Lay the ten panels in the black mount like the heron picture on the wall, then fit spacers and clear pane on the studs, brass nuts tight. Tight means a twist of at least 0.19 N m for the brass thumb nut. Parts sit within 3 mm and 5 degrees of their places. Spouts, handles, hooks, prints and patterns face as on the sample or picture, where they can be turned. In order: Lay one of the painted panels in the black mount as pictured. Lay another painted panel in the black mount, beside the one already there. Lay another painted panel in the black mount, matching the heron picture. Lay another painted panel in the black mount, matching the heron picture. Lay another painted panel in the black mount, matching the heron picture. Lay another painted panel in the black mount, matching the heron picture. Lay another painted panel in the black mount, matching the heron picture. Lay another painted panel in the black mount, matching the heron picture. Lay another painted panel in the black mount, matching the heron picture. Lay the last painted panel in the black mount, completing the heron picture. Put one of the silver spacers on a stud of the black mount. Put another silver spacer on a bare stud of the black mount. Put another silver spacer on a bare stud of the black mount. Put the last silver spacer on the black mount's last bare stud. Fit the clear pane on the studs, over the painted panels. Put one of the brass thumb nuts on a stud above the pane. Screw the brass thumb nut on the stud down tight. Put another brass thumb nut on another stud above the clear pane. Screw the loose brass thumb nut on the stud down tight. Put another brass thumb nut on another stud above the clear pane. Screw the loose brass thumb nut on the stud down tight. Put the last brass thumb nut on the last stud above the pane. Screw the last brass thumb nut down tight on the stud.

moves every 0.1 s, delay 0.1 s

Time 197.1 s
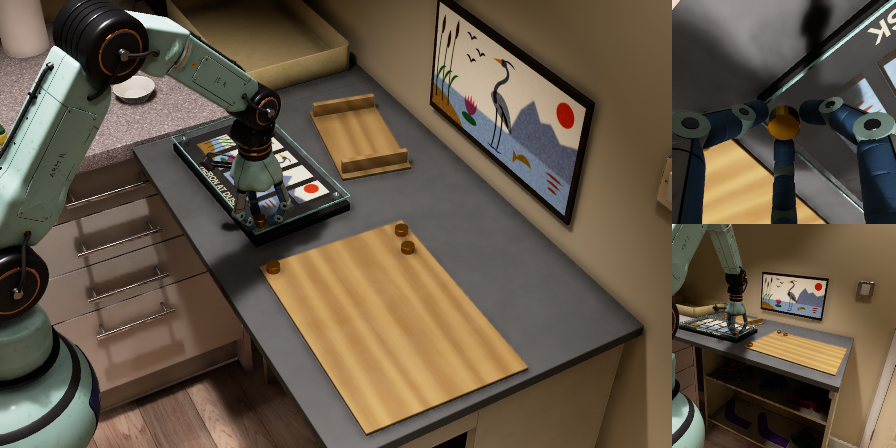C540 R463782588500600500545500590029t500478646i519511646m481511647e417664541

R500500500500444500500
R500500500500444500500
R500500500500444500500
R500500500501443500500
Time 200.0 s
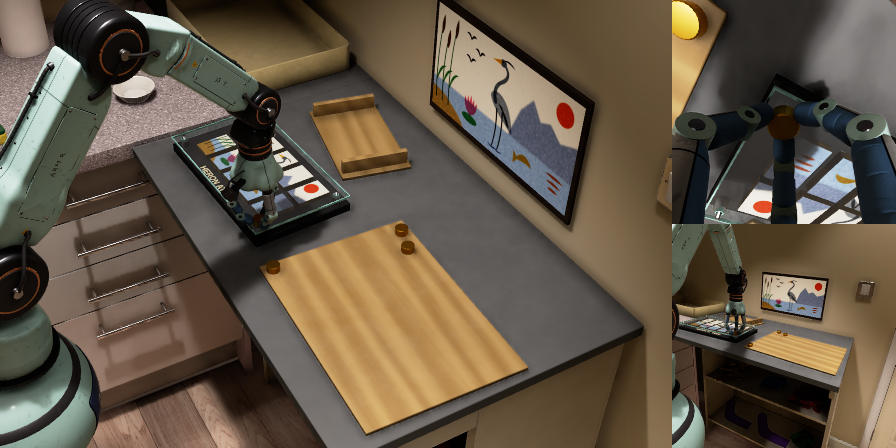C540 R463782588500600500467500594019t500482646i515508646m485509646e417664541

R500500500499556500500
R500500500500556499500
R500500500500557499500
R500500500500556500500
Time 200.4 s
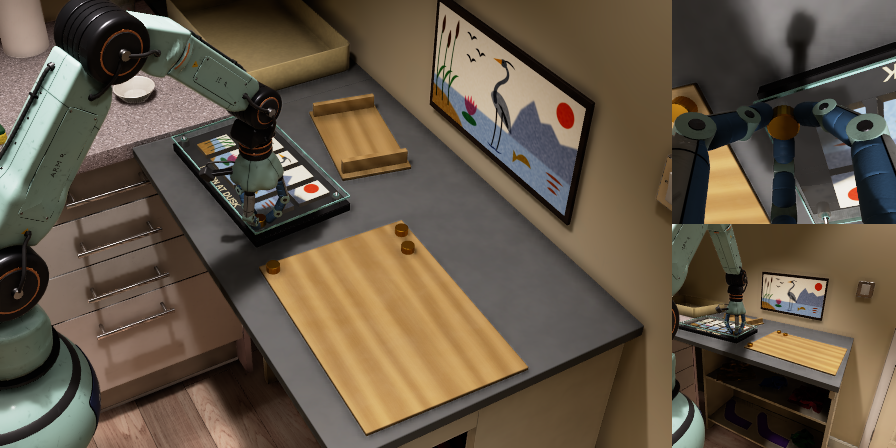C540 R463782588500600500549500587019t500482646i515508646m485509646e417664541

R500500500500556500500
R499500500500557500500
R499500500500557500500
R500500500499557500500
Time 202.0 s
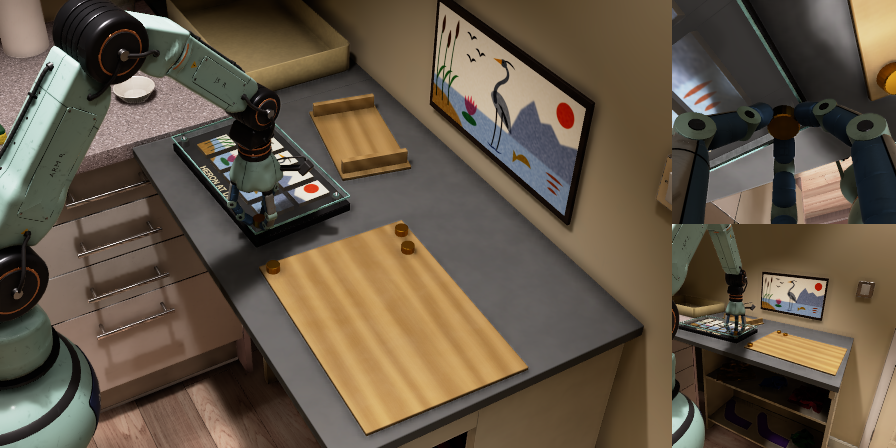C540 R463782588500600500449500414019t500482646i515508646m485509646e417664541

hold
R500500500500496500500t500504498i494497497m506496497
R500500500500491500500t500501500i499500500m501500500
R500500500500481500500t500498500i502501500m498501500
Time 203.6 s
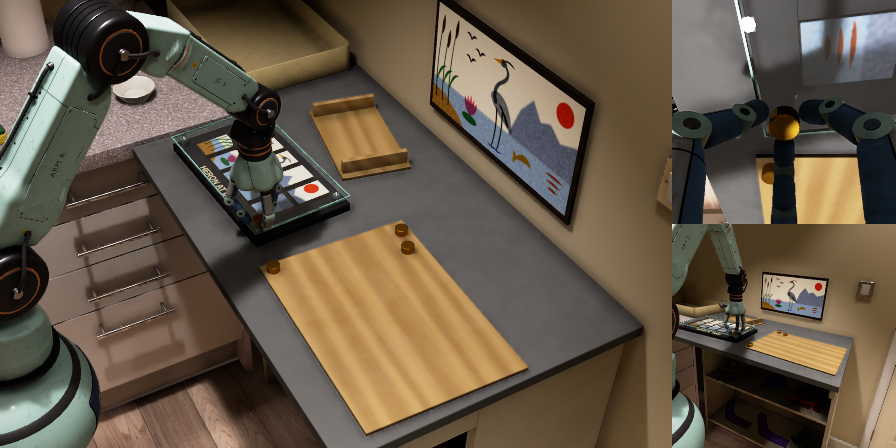C540 R463782588500600500599500514029t500478647i519511646m481511647e417664541

R500500500500444501500
R500500500500443501500
R500500500500443500500
R500500500501444500500
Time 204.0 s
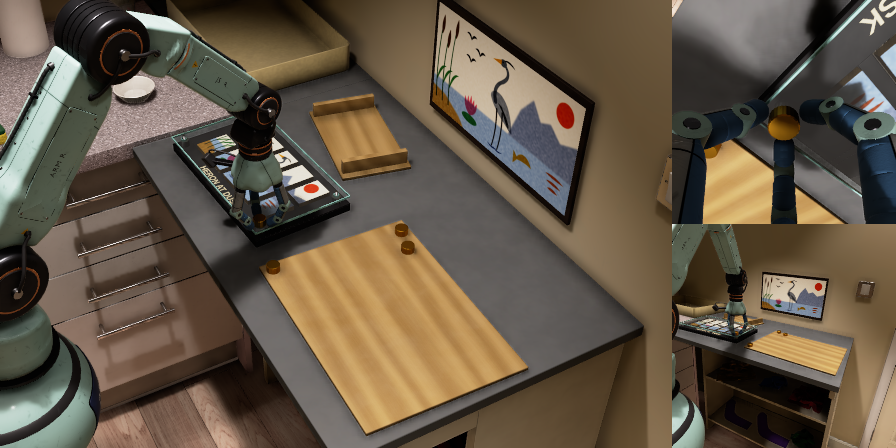C540 R463782588500600500554500584029t500478647i519511646m481511647e417664541

R500500500500444500500
R500500500500443500500
R500500500500444500500
R500500500500444500500
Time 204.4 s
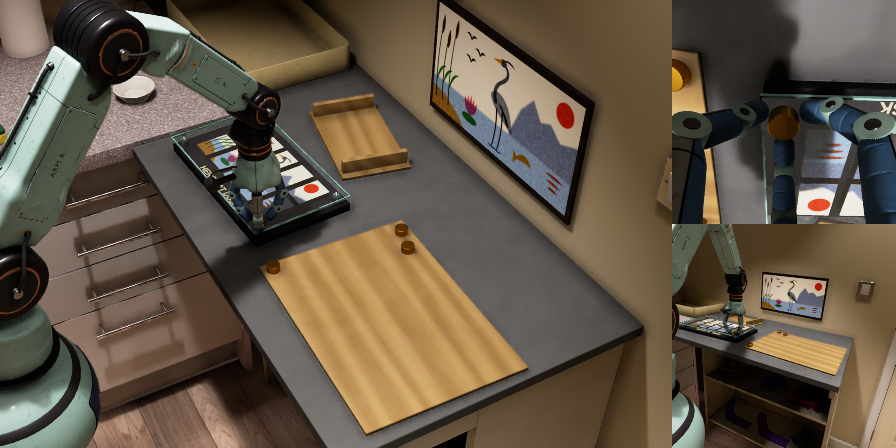C540 R463782588500600500473500596029t500478647i519511646m481511647e417664541

R500500500500444501500
R500500500500444501500
R500500500501444500500
R500500500501443500500
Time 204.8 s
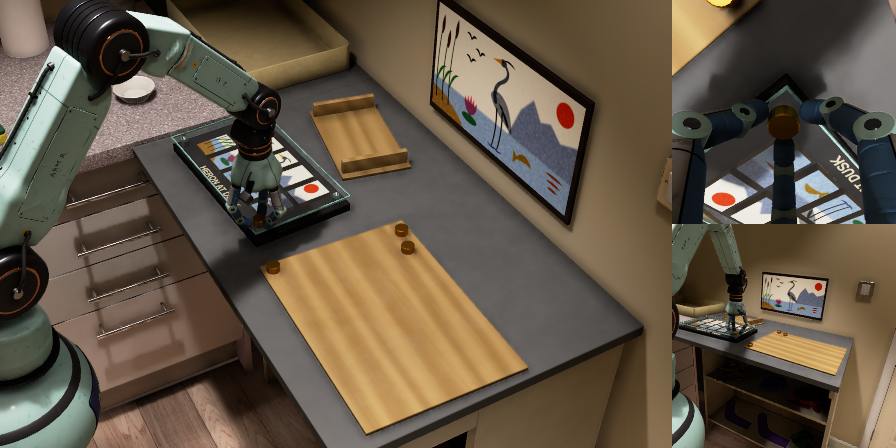C540 R463782588500600500410500543029t500478647i519511646m481511647e417664541

R500500500500444500500
R500500500500444500500
R500500500500447500500
R500500500500467500500
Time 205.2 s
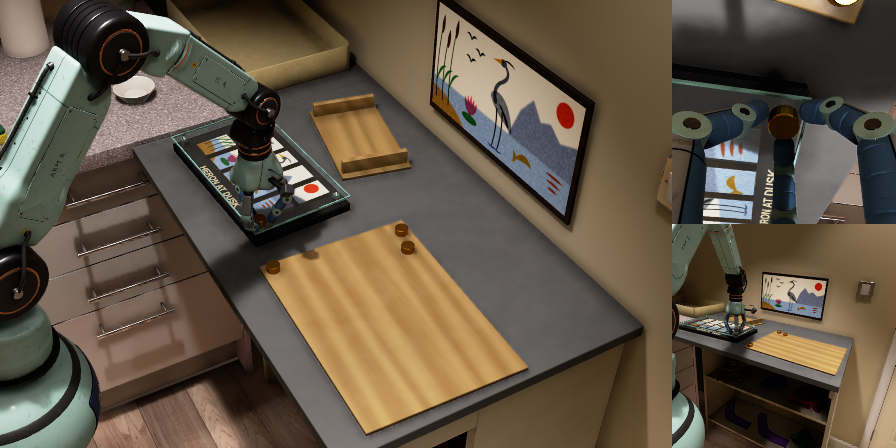C540 R463782589500600500408500461029t500478647i519511646m481511647e417664541

hold
hold
hold
R500500500500504500500t500505500i496498500m504497500
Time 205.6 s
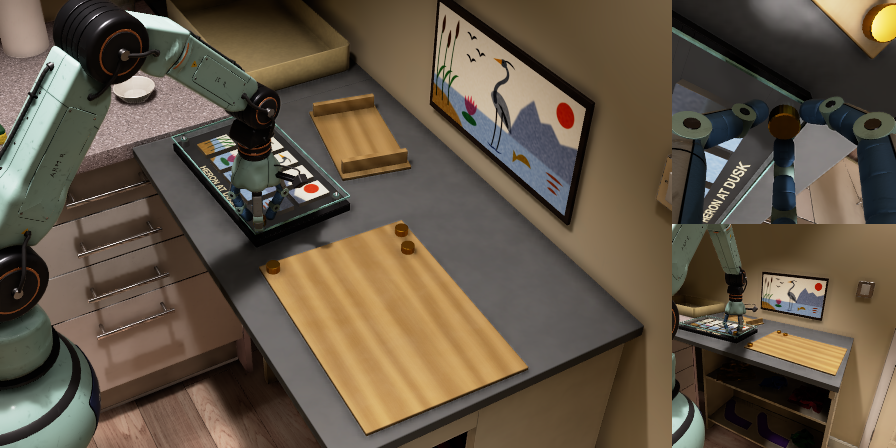C540 R463782589500600500417500444029t500478647i519511646m481511647e417664541

R500500500500509500500
R500500500500519500500t500505500i496497500m504498500
R500500500500529500500t500501500i500499500m505498500
R500500500500542500500t500503498i496498498m504498498
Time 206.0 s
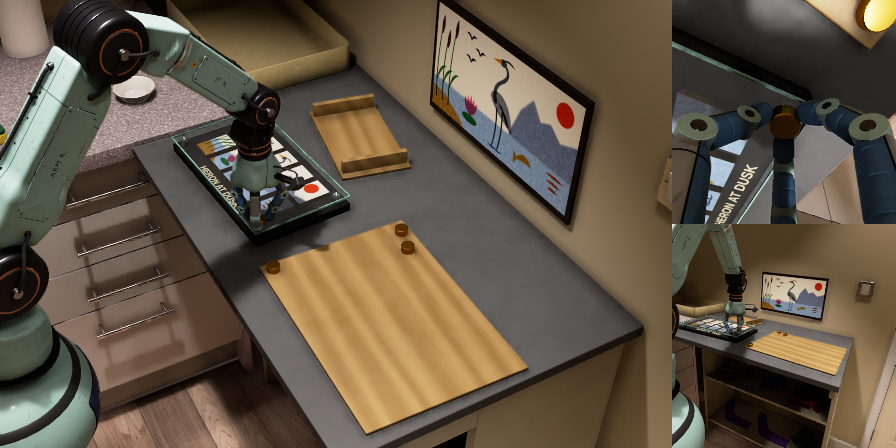C540 R463782589500600500410500457022t500481647i517510647m484509647e417664541

R500500500500552500500t500507497i491496496m508494496
R500501499500556500500t500511495i486494493m511492493
R500500499499556500500
R499500500499556500500
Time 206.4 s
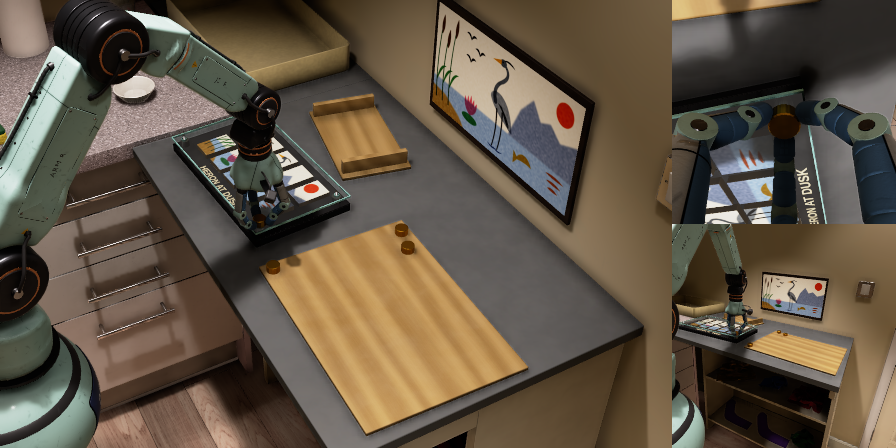C540 R463782589500600500404500528020t500482647i516509646m485509647e417664541

R499500500500556500500
R500500500500556500500
R500500500499557500500
R499500500499557500500
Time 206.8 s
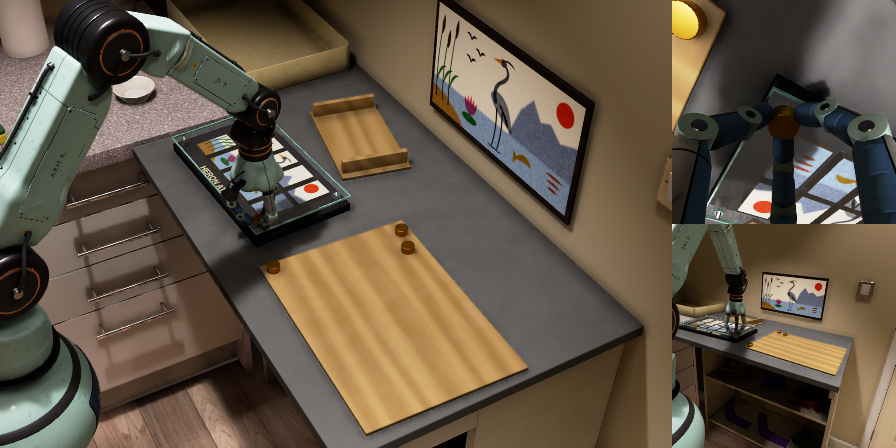C540 R463782588500600500467500594020t500482646i515509646m485508646e417664541

R499500500500556500500
R499500500500556500500
R499500500500556500500i490493495m512493494
R499500500499557500500
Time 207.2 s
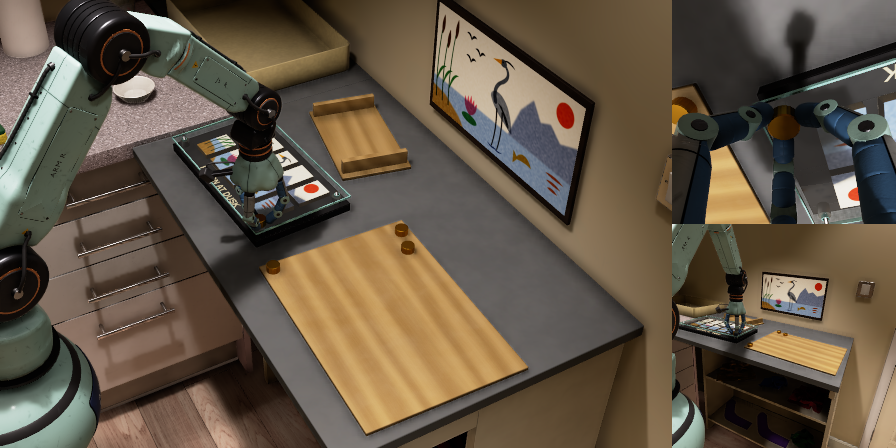C540 R463782588500600500548500587020t500482646i515509646m485509646e417664541

R499500500499557500500
R499500501500556500500
R500500501500557499500
R500500500500557500500
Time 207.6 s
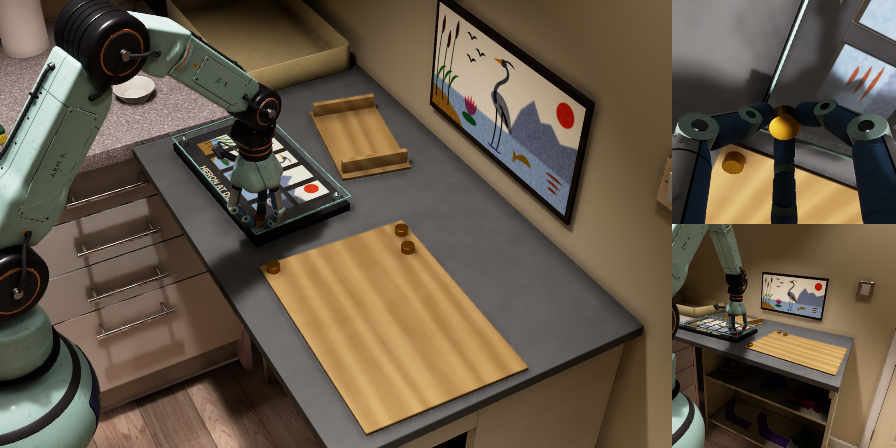C540 R463782588500600500598500521020t500482646i516509646m485509646e417664541

R499500501500557500500
R500500501500556500500
R500500501500557500500m511491494
R500500501500556500500
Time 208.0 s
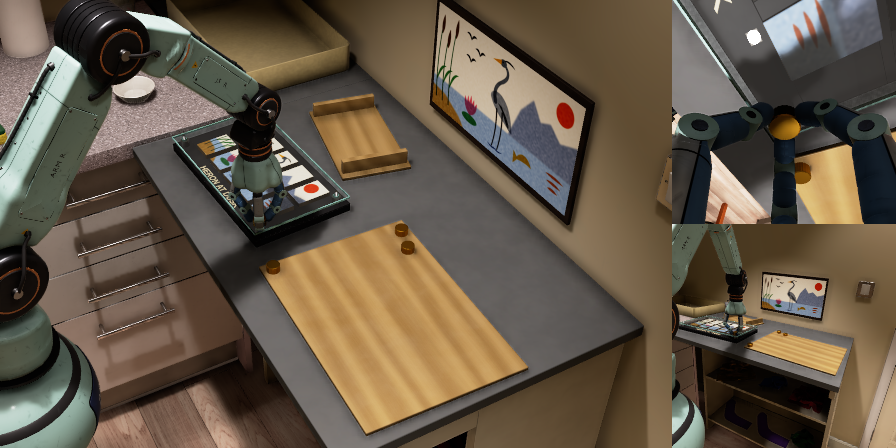C540 R463782588500600500580501440020t500483646i516509646m485509646e417664541

R500500500499556499500
R500500500499556499500i488494495
R500500501500556500500
R500500500500556500500
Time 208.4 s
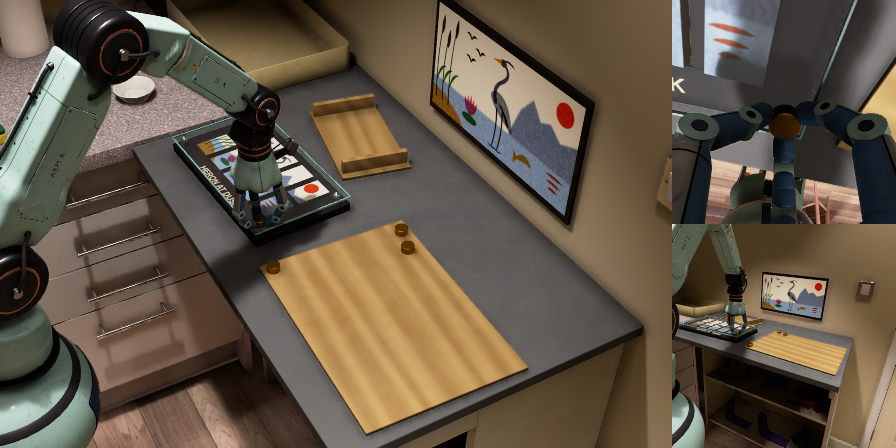C540 R463782588500600500508500400020t500483646i516509646m485509646e417664541

R500501500500552500500
R500501500500534500500
hold
hold
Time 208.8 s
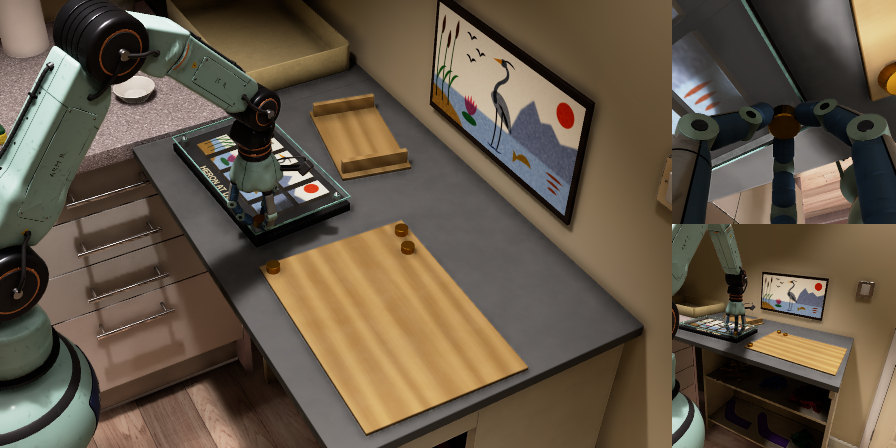C540 R463782588500600501450501413019t500483646i516509646m485508646e417664541

hold
R500500500500496500500t500505498i494497497m506496497
R500500500500491500500t500501500i499500500m501500500
R500501500500481500500t500498500i502501500m498501500
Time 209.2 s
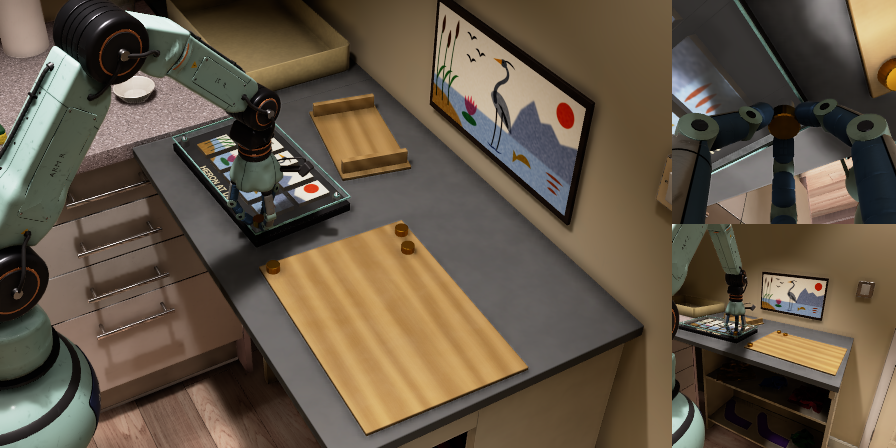C540 R463782588500600501451501413020t500482646i516509646m484508646e417664541

R500501500500470500500t500496500i504501500m497502500
R500501500500458500500
R500501500500449500500
R500501500500444501500m499502500
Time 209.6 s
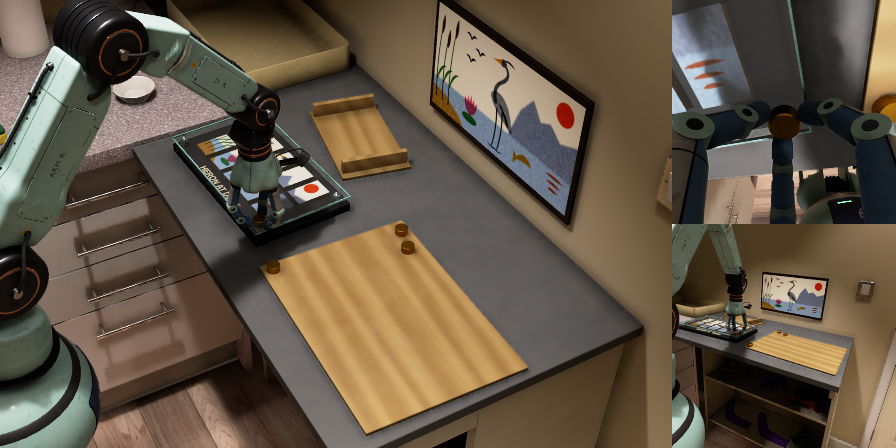C540 R463782588500600500502500400026t500479646i518511646m482509646e417664541

R500501500500444501500t500499500
R500501500500443500500i501500500
R500501500501444500500t500499500
R500500500500444501500i502500500
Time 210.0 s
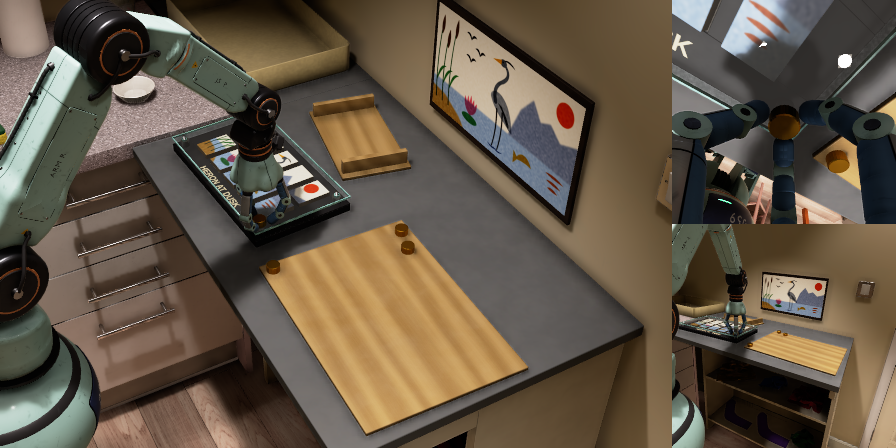C540 R463782588500600500569500428028t500478646i519511646m481511646e417664541

R500500500500444500500
R500501501501444500500
R500500500500444501500i500500501
R500500500500444501500
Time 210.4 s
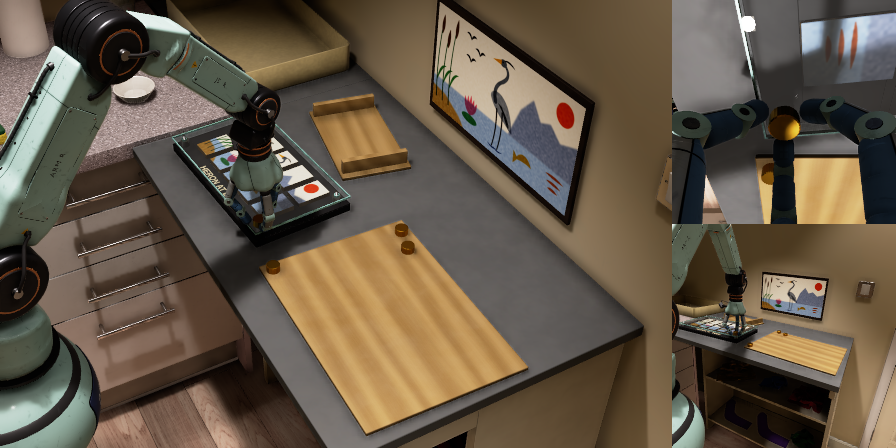C540 R463782589500600500599500514029t500478646i520511646m481510646e417664541

R500501500501444500500i499500500
R500501500501443500500
R500501500500443500500i500499500
R500500500500444500500
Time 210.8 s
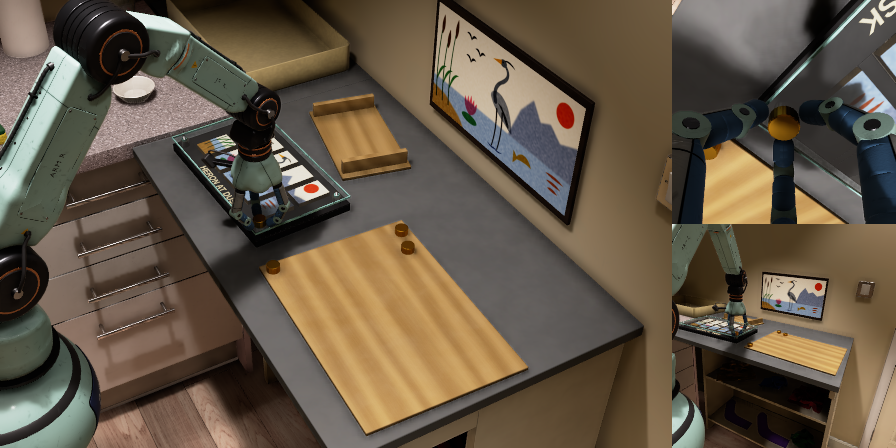C540 R463782588500600500563500578028t500478646i519511646m481510646e417664541

R500500500500444500500
R500501500500444500500
R500501500500443500500
R500500500500443500500i501500500m499501501
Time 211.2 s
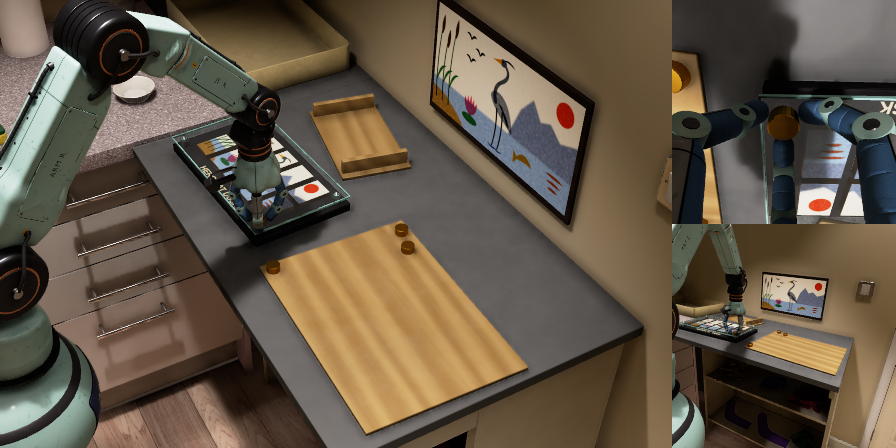C540 R463782588500600500484500599028t500478646i519511646m481510646e417664541

R500500500500444500500
R500501500500444500500
R500501500500444501500
R500501500500444501500
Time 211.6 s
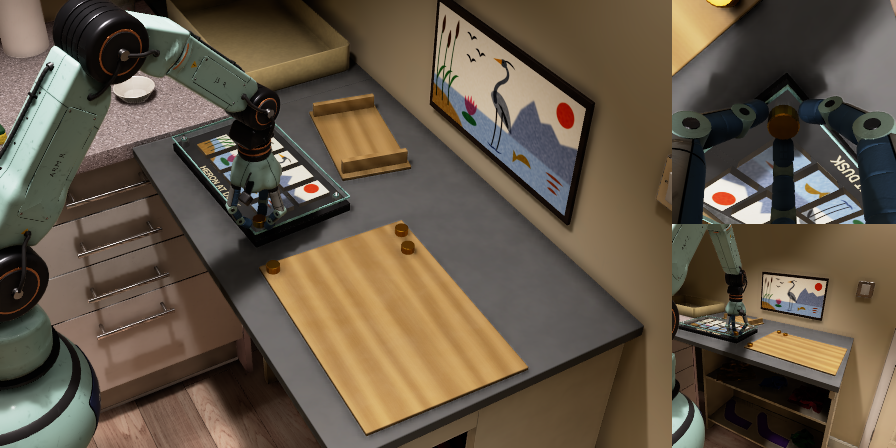C540 R463782588501600500415500553028t500478646i519511646m481510646e417664541

R500501500500443500500
R500501500500443500500
R499501500500448500500t500501500m500502500
R500501500500467500500
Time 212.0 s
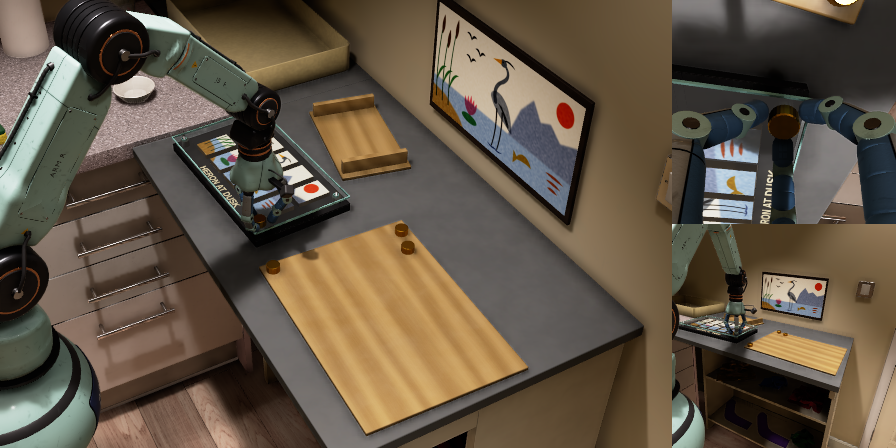C540 R463782588500600500408500462028t500478646i519511646m481510646e417664541

R500501500500488500500
Rm499502501
Rt500499500
hold
hold
R500500500m499501501
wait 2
R500499500
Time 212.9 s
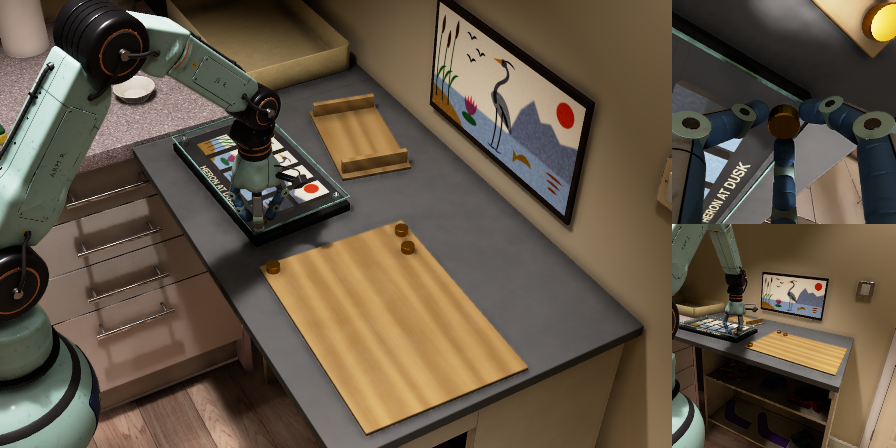C540 R463782588500600500417500445028t500478646i519511646m481511647e417664541

hold
hold
Rm500500499
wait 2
R500500500500504500500t500504500i496498500m504497500
R500500500500509500500m503498500
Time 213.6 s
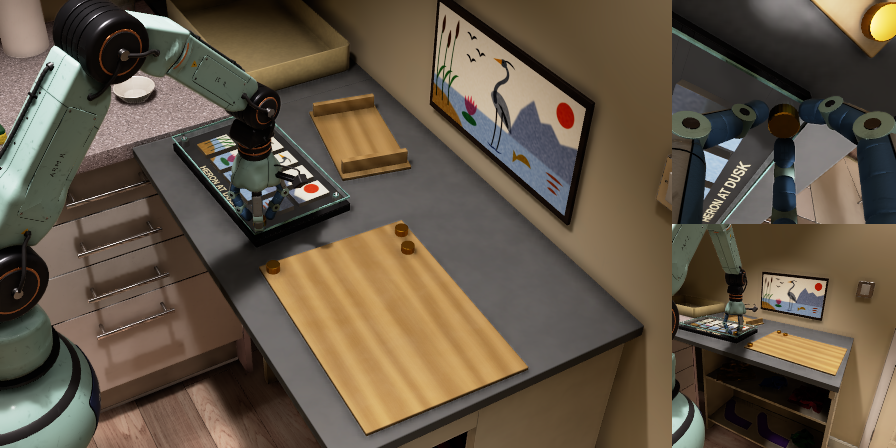C540 R463782588500600500416500445028t500478646i519511646m481512646e417664541

R500500500500519500500t500504500i496498500m504498500
R500500500500529500500t500499500i500501500m504498500
R500500500500539500500i500501500m501499500
R500500500500547500500t500505498i493497497m505496497
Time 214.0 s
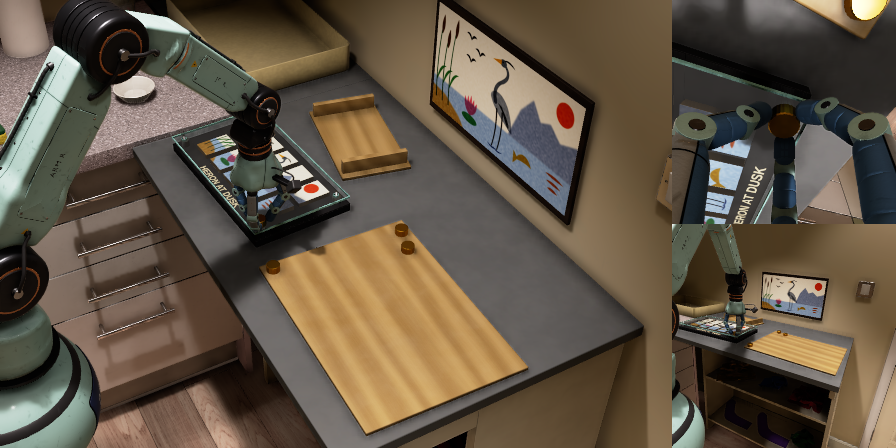C540 R463782588500600500403500477023t500480647i518510647m484510647e417664541

R500500500500551500500t500511495i486492493m511492493
R500500500499552500500t500514494i482490490m516490490
R500500500499552500500
R500500500500551499500i484491491
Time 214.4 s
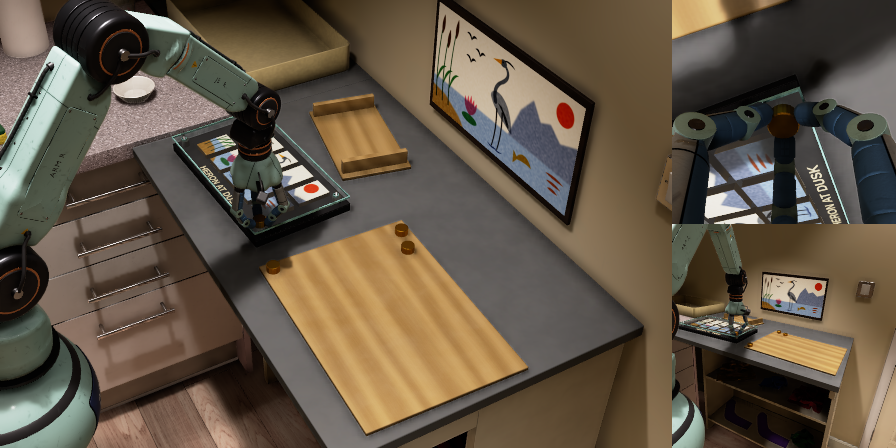C540 R463782588500600500409500542019t500482646i515508646m485509646e417664541

R500499500500551499500
R500499500500551500500
R500500500500552500500
R500499500499552500500
